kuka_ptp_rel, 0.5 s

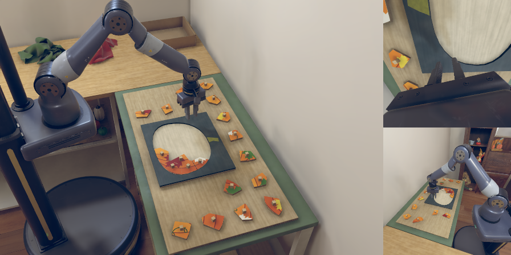R joints 26 54 74 0 52 64, 533 -228 878, 0 0 -100, -100 -1 0, 27. Torso joints 540. Base. Camera -106 -1264 1915, 39 63 -67, 85 -53 0

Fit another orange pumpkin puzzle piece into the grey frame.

PTP_REL {A1 -15.17, A2 1.79, A3 -3.80, A4 -0.04, A5 1.76, A6 43.75}
